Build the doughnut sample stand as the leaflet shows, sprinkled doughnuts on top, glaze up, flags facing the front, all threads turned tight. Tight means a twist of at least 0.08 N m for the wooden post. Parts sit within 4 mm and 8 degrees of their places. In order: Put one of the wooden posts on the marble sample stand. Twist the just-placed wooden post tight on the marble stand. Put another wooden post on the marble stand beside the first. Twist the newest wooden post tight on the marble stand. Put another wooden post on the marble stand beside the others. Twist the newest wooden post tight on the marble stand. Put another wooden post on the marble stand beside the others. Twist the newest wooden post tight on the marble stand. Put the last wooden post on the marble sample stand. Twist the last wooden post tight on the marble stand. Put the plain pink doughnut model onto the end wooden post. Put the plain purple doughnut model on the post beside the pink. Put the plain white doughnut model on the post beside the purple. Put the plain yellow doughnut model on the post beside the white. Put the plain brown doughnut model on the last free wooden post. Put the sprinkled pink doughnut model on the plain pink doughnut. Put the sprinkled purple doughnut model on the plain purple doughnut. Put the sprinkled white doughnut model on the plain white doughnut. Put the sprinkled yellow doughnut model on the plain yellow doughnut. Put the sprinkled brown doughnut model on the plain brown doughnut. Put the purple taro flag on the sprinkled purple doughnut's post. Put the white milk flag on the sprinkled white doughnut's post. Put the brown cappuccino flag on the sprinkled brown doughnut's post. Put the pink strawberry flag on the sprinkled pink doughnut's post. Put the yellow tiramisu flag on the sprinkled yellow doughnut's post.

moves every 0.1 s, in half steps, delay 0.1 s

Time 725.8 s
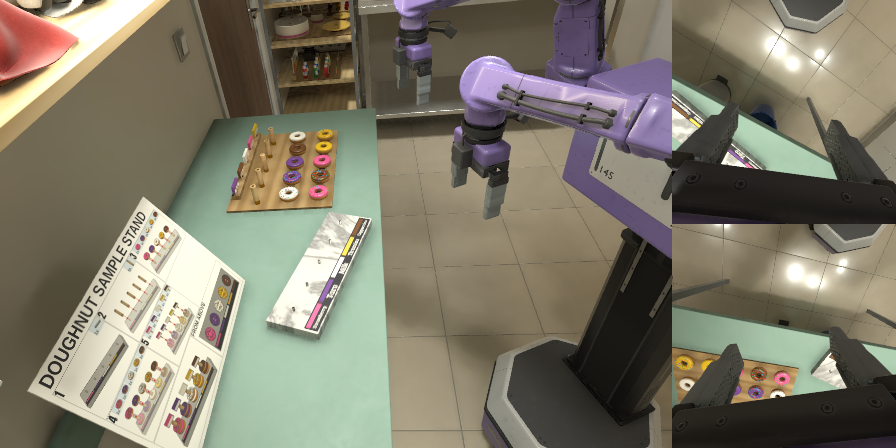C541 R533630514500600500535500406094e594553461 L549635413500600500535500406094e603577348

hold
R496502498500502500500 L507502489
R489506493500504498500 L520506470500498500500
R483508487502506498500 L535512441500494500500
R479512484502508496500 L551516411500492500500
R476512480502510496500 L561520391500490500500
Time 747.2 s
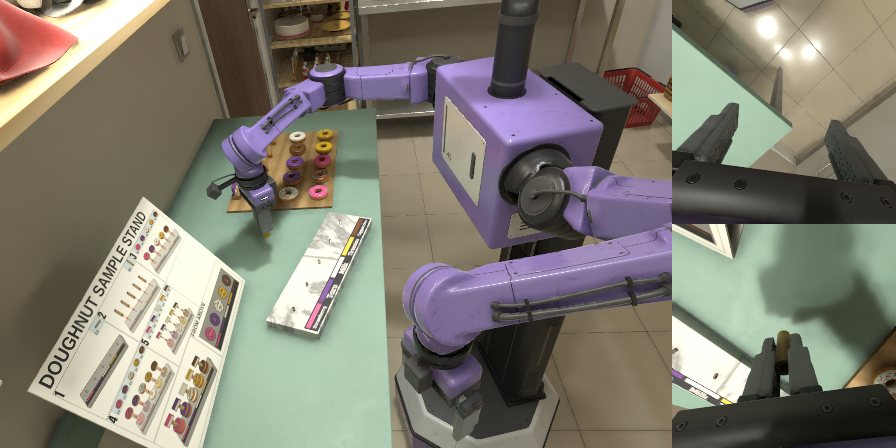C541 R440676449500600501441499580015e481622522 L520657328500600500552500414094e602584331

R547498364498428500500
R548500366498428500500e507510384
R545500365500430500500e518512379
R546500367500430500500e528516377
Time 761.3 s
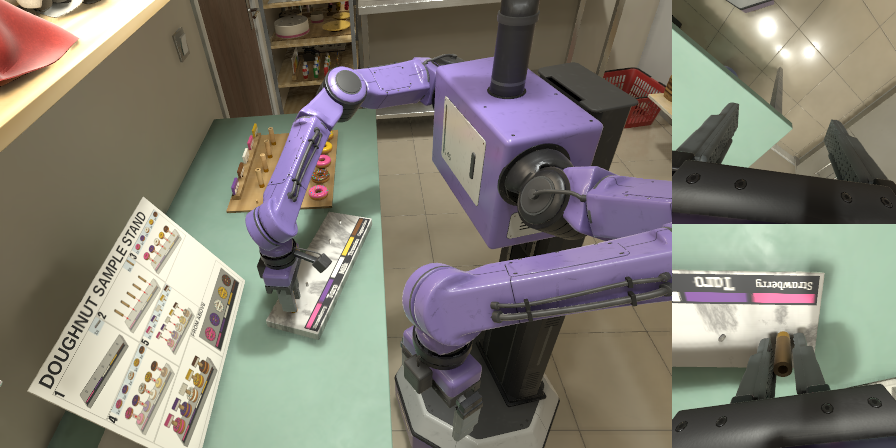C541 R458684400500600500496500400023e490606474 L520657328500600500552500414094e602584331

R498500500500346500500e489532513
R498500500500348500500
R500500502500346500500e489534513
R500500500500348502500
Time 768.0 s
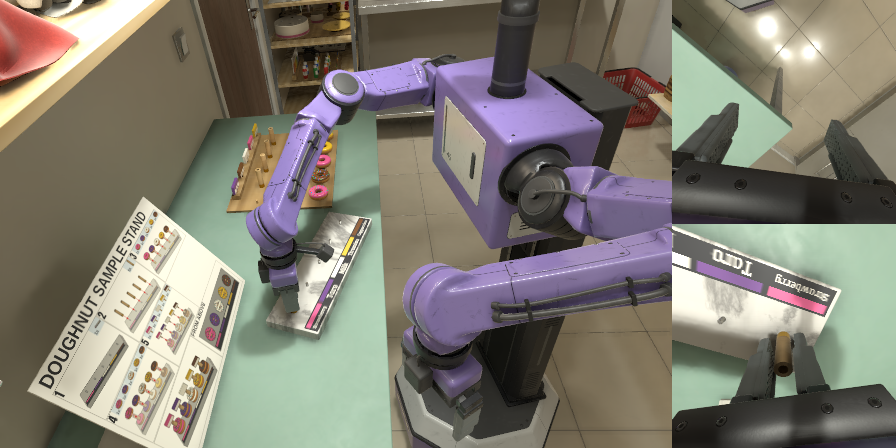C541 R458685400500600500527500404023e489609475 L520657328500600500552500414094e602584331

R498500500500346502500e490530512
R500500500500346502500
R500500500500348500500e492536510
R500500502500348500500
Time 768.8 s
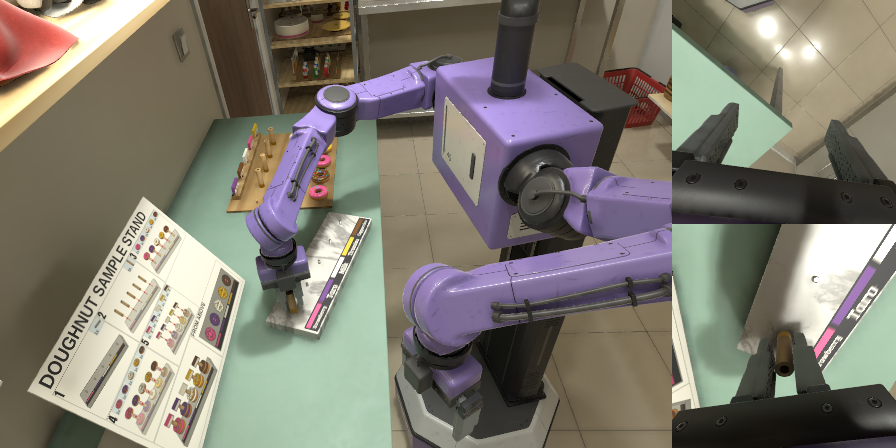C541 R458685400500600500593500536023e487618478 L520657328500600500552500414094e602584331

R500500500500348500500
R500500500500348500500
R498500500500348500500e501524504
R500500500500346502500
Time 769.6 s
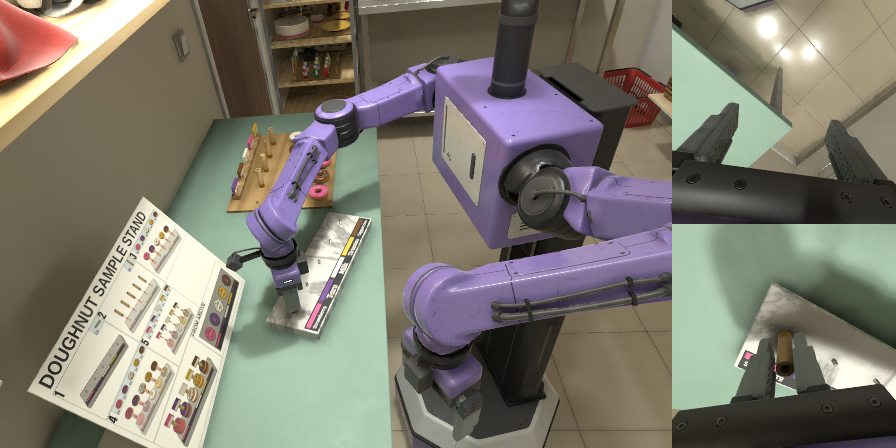C541 R458684400500600500464500593023e487626479 L520657328500600500552500414094e602583331

R500500500500498500487
R500498500500500500500
hold
hold
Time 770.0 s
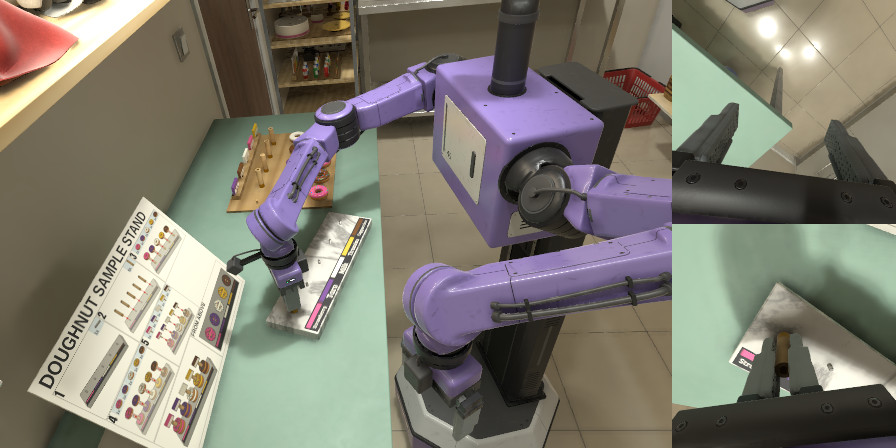C541 R458685400500600500458500591015e487626479 L520657328500600500552500414094e602583331

R500498500500526500500
R500498500500570500494
R500500500500612500500e499480496
R500500500500640500500
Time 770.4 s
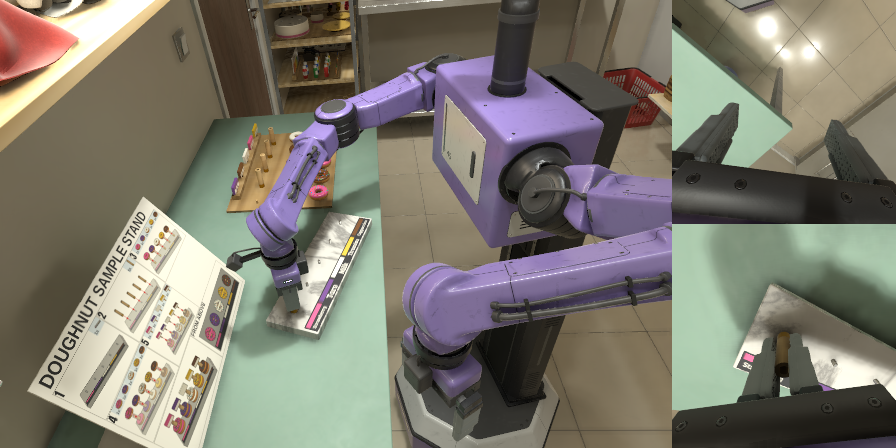C541 R458685400500600500476500597015e487626479 L520657328500600500552500414094e602583331

R500500500500650500500e500478498
R500500500500652500500
R500500500500652500500e500476498
R500500498500652500500
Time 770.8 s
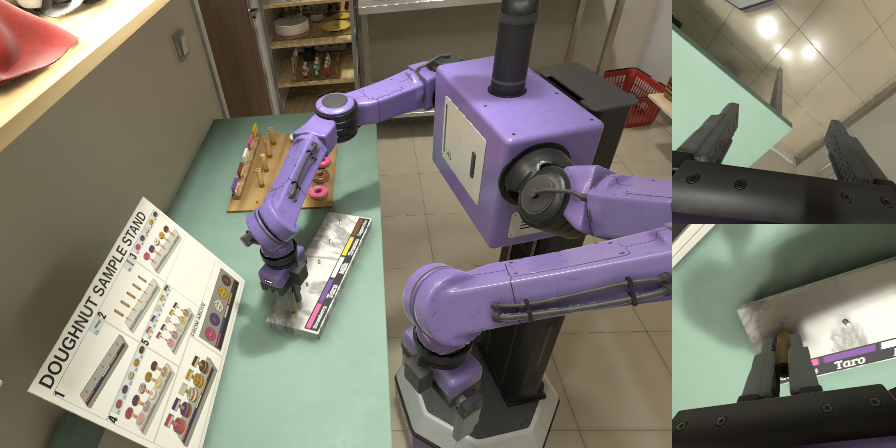C541 R458685400500600500554500584015e486622478 L520657328500600500552500414094e602583331

R500500498500654500500e505472495
R500500498500654500500
R500500498500654500500e505476495
R500500498500654500500
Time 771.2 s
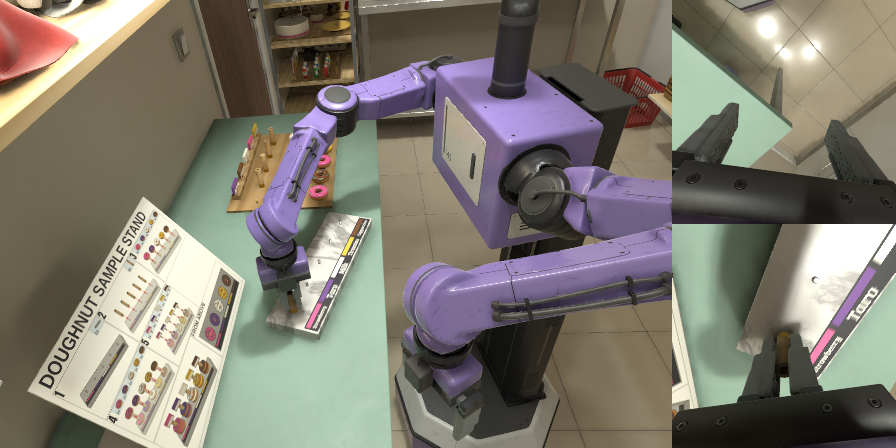C541 R458685400500600500599500517015e487617477 L520657328500600500552500414094e602584331

R500500498500654500500e505478497
R500500498500654500500
R500500498500652500500
R500500498500652500500e510472490
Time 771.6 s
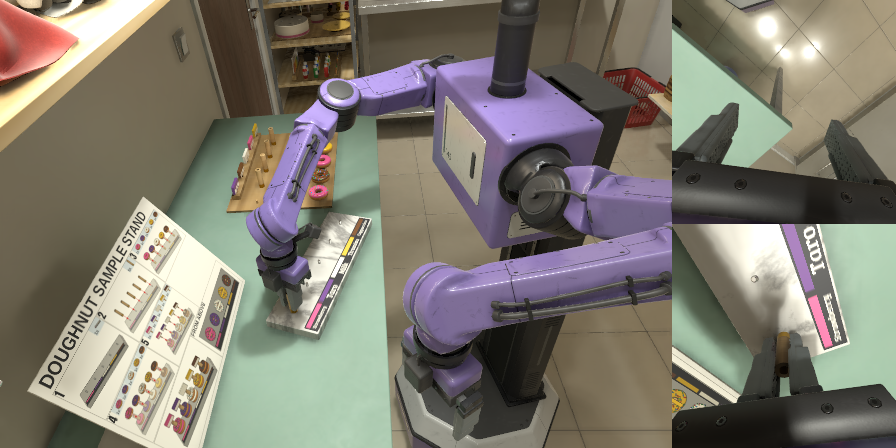C541 R458685400500600500578500438015e488613476 L520657328500600500552500414094e602584331

R500500498500652500500
R500500500500654500500
R500500500500654500500e512472489
R500500500500654500500
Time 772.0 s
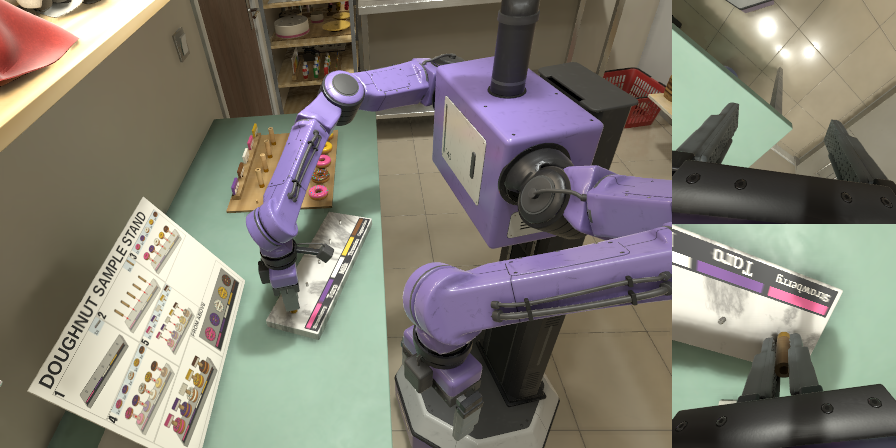C541 R458685400500600500506500400015e489608474 L520657328500600500552500414094e602584331

R500500500500654500500
R500500498500654500500e517476484
R500500498500628500500
R498500500500584502500
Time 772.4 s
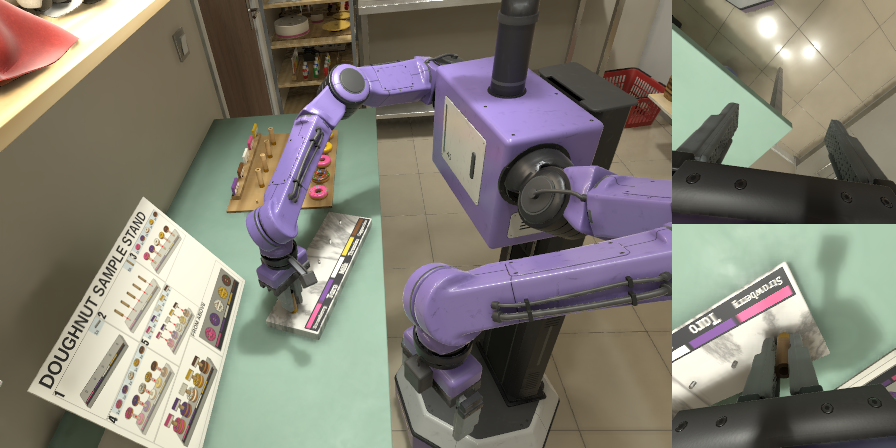C541 R458685400500600500430500428015e492604472 L520657328500600500552500414094e602584331

hold
R498498500500514500500
hold
hold
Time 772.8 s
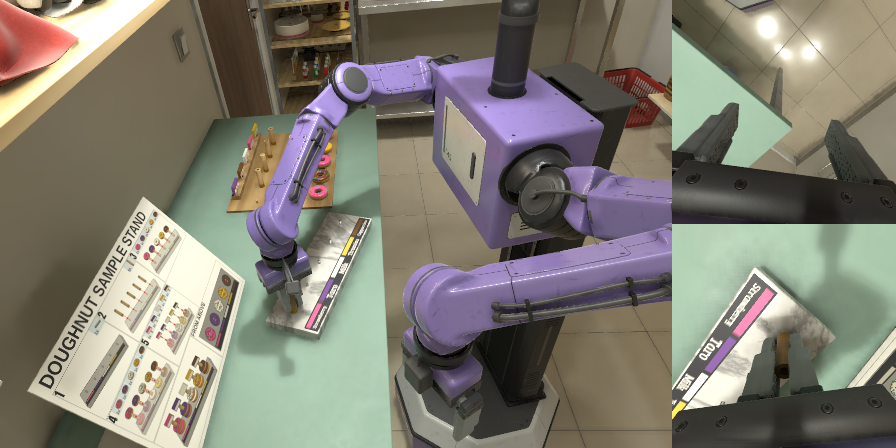C541 R458685400500600500414500449015e493602471 L520657328500600500552500414094e602584331

R500498500500500500514
hold
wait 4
R500500500
hold
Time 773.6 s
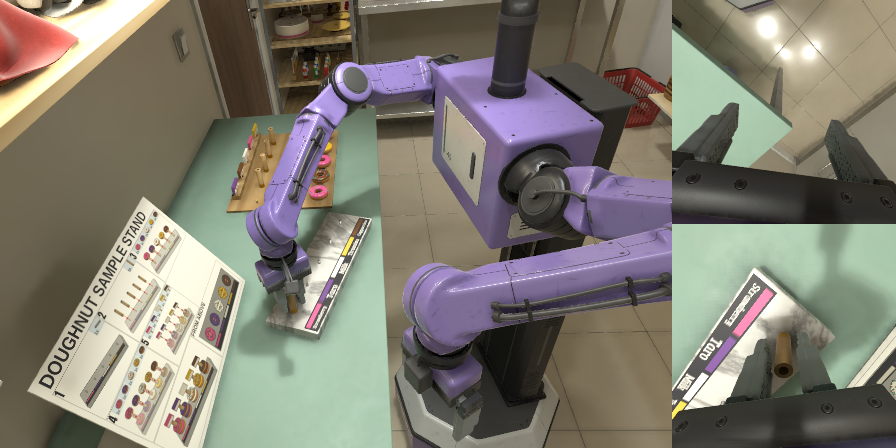C541 R458685400500600500414500449029e493602471 L520657328500600500552500414094e602584331

hold
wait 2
R500476502
R500452502500500500507
R496418509
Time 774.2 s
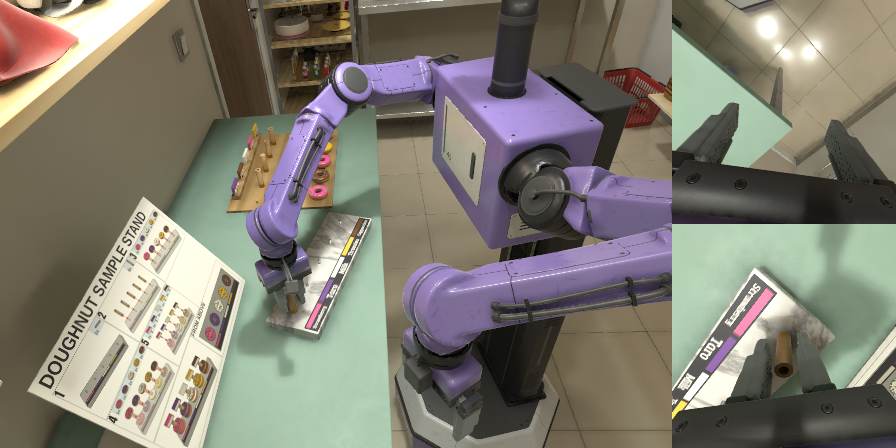C541 R458684400500600500414500449029e493602471 L520657328500600500552500414094e602584331

R495404522500490500500e499448533
R486418548500456500500e485452559
R476448577500416500500e468468585
R468478604500384500500e454486607
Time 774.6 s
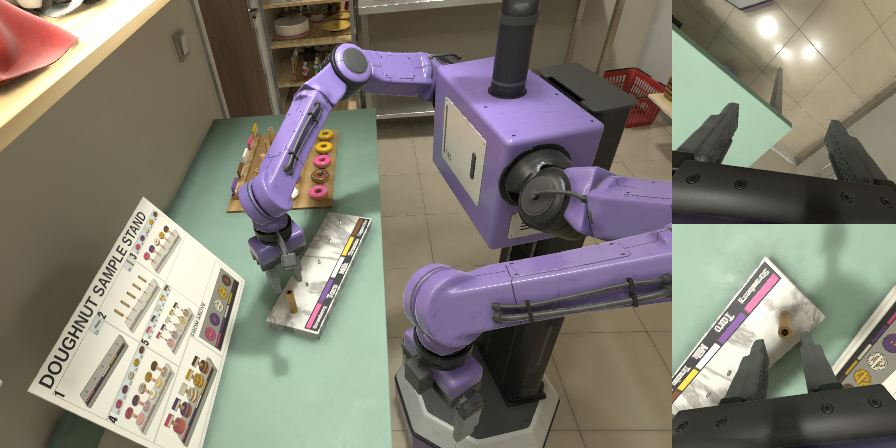C541 R457670404499600500420500440036e493595475 L520657328500600500552500414094e602584331

R463496619500370498500e454500621
R461504626502364498500e457514627
R462506630502362500500e464524629
R462506630502362500500e471532627
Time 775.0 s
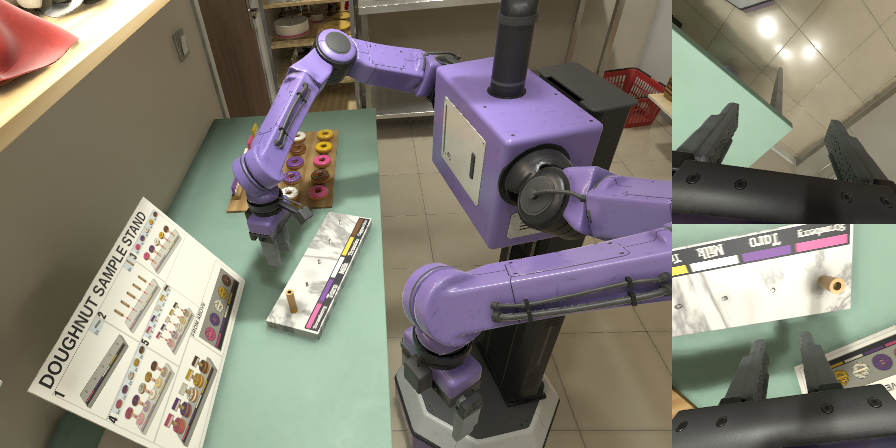C541 R451669422500600499477499403036e486593493 L520657328500600500552500414094e602584331

R462506630502362500500e480538628
R460506632502364500500e486544620
R460508632502362500500e496546618
R460508632502364500500e503550612
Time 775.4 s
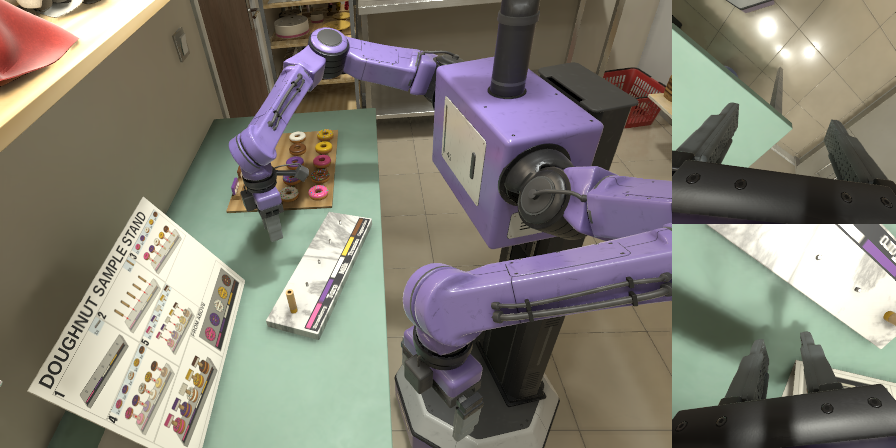C541 R445670442500600500550500413036e483598514 L520657328500600500552500414094e602584331

R460508630502362500500
R460506630502364500500
R460506630502362500500e523544593
R460506632500364500500e526544586
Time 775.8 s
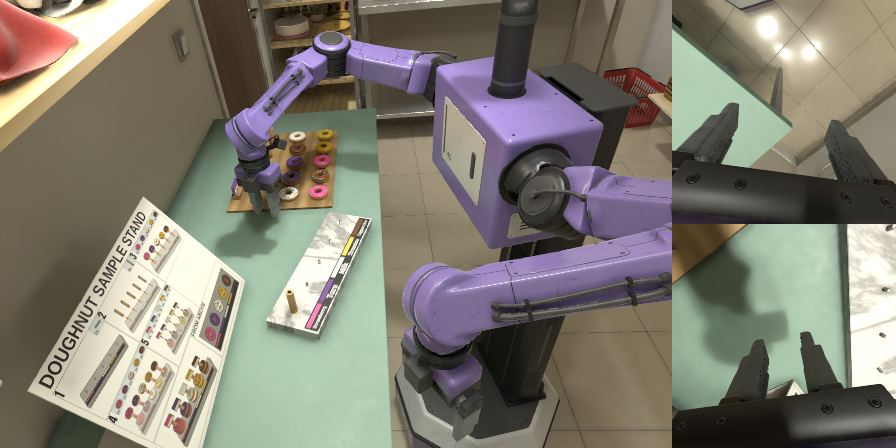C541 R439671463500600500596500470036e484606531 L520657328500600500552500414094e602584331

R460506630500362500500e528548580
R460506632500364500500e534546576
R462506630500362502500
R462506630502364502500
